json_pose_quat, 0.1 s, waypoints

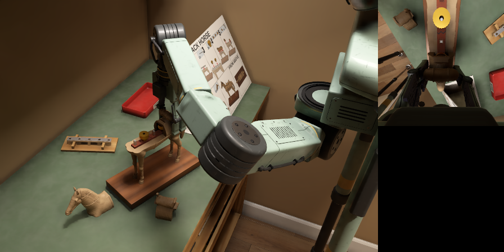R 603 55 171, -1 0 -100, 93 -37 -1, 55. Base. Camera 228 809 792, 31 -74 -60, -91 -41 2
{"arm": {"position": [0.603, 0.055, 0.171], "rotation": [0.002, -0.829, -0.559, 0.003], "gripper": 0.055}, "base": [0.000, 0.000, 0.000]}

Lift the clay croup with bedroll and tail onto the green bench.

{"arm": {"position": [0.603, 0.055, 0.175], "rotation": [0.000, -0.833, -0.553, 0.002], "gripper": 0.046}}
